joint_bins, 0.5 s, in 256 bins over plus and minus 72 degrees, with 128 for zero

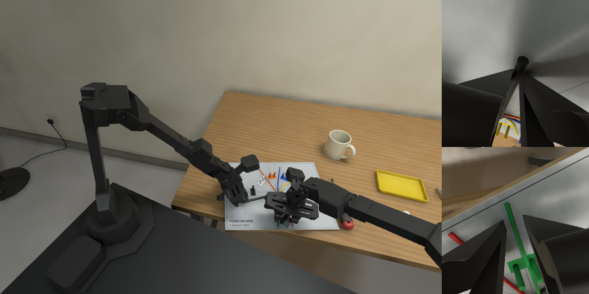R joints 64 41 72 5 54 45, 295 42 827, 4 23 -97, -29 93 21, 15. L joints 45 12 133 71 11 -70, 319 162 828, 24 -50 -83, 75 64 -16, 7. Camera -133 36 1511, 65 31 -69, 44 -90 0

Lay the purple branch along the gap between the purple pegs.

125 118 129 128 135 107 148 128 128 128 128 128 128 0
